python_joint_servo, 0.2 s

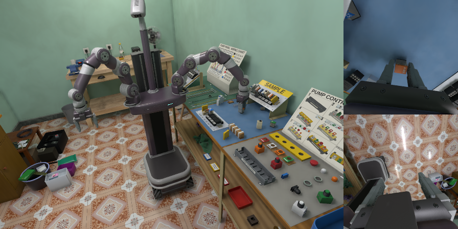R joints 60 10 22 103 0 45 -60, 241 -496 141, 0 0 -100, 0 -100 0, 94. L joints 53 39 20 79 1 42 154, 341 555 31, 1 0 -100, 45 -89 1, 37. Torso joints 637. Base. Camera 1386 -256 776, -83 22 -51, 31 94 -10
right.servo_j([1.041, 0.169, 0.392, 1.794, -0.001, 0.788, -1.041])
right.gripper.move(0.094)
left.servo_j([0.921, 0.679, 0.357, 1.374, 0.010, 0.731, 2.685])
left.gripper.move(0.037)
torso.move(0.637)
base.move(0.000, 0.000, 0.000)

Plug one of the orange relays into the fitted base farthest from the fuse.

left.servo_j([0.921, 0.678, 0.357, 1.374, 0.009, 0.732, 2.685])
left.gripper.move(0.000)
